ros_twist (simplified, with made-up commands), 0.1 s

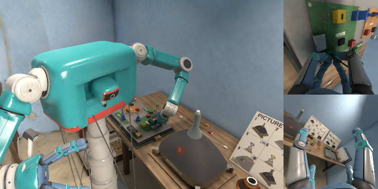R 439 -319 454, 53 84 -7, 85 -53 1, 126, tips 0 -73 123, 72 0 123, 0 72 123, -72 0 123. L 131 373 57, -55 24 -80, -78 -48 39, 8, tips 0 16 121, 4 0 115, 0 -6 115, -17 0 122. Base. Camera 742 -454 801, -59 65 -47, 74 67 0

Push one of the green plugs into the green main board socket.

right_twist: {linear: {x: 0.000, y: 0.000, z: 0.000}, angular: {x: 0.00, y: 0.00, z: 0.00}}
right_gripper: {position: 0.126}
right_thumb: {thumb_x: 0.000, thumb_y: 0.000, thumb_z: 0.000}
right_index: {index_x: 0.000, index_y: 0.000, index_z: 0.000}
right_middle: {middle_x: 0.000, middle_y: 0.000, middle_z: 0.000}
right_ring: {ring_x: 0.000, ring_y: 0.000, ring_z: 0.000}
left_twist: {linear: {x: -0.001, y: -0.002, z: -0.017}, angular: {x: -0.09, y: -0.02, z: -0.12}}
left_gripper: {position: 0.000}
left_thumb: {thumb_x: 0.000, thumb_y: 0.000, thumb_z: 0.000}
left_index: {index_x: 0.000, index_y: 0.000, index_z: 0.000}
left_middle: {middle_x: 0.000, middle_y: 0.000, middle_z: 0.000}
left_ring: {ring_x: 0.000, ring_y: 0.000, ring_z: 0.000}
cmd_vel: {linear: {x: 0.000, y: 0.000}, angular: {z: 0.00}}
